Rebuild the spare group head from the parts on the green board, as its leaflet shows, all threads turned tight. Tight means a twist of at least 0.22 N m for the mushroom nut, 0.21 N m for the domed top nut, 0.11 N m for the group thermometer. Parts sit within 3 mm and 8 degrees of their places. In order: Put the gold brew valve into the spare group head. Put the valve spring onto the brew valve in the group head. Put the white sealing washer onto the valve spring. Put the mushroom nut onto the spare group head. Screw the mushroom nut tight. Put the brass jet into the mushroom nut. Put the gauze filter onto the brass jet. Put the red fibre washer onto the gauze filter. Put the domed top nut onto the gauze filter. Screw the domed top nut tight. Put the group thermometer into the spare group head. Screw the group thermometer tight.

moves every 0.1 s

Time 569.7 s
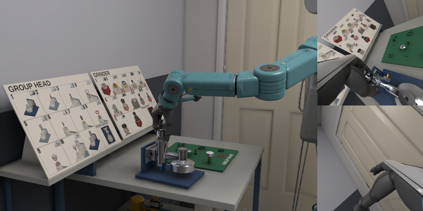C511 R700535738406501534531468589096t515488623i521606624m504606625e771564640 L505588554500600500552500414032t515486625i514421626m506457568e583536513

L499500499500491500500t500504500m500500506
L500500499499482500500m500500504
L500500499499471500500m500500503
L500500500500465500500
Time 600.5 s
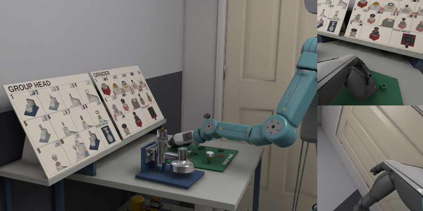C511 R700535737406501534531468589096t515488623i521606624m504606625e771564640 L524621629486564575598500519002t518466606i518442607m507457572e605581544

L499484498500499500500m500500497
L498474492500497500500m500500497
L497466485500494500500i501504498m500500497
L494463475500492500500m500500497e499493480
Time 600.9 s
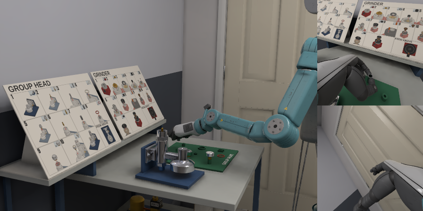C511 R700535738406501534531468589096t515488623i521606624m504606625e771564640 L523609624481564574597500525002t518466606i518442608m507457568e605580541

L492464467500491500500
L491467462500490500500m500500497
L490470459500489500500
L489472457500489500500
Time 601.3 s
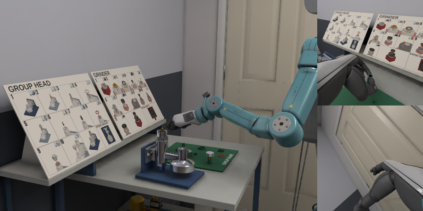C511 R700535737406501534531468589096t515488623i521606624m504606625e771564640 L519595607470564571592500539002t518466606i519442608m507457565e605577531

L489475456500489500500
L489477456500488500500e502489479
L489478455500488500500
L488479454500488500500
